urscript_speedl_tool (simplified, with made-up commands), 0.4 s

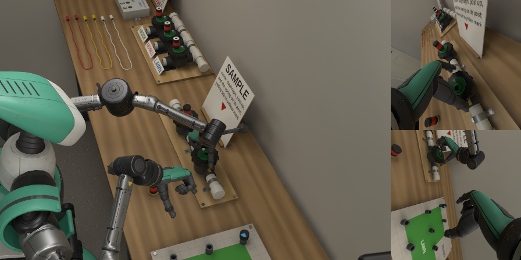R -1 1071 853, 41 87 -28, 56 0 83, 56, tips 15 -2 124, 15 95 125, 6 43 74, -10 40 66, -21 39 59. L 69 1220 1176, 0 100 0, 28 0 -96, 96, tips 15 12 123, 24 -106 124, 6 -106 126, -10 -41 66, -21 -39 60. Base. Camera 1317, 2 69 72, 100 -3 0

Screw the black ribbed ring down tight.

right: speedl(in_tool([0.000, 0.000, 0.000, 0.00, 0.00, 0.00]), a=5)
right: rq_move(103)
right: set_thumb([0.000, 0.000, 0.000])
right: set_index([0.000, 0.000, 0.000])
right: set_middle([0.000, 0.000, 0.000])
right: set_ring([0.000, 0.000, 0.000])
right: set_little([0.000, 0.000, 0.000])
left: speedl(in_tool([0.000, 0.000, 0.017, 0.00, 0.00, -0.01]), a=5)
left: rq_move(0)
left: set_thumb([0.000, 0.000, 0.000])
left: set_index([0.000, 0.000, 0.000])
left: set_middle([0.000, 0.000, 0.000])
left: set_ring([0.000, 0.000, 0.000])
left: set_little([0.000, 0.000, 0.000])
set_base([0.000, 0.000, 0.000])
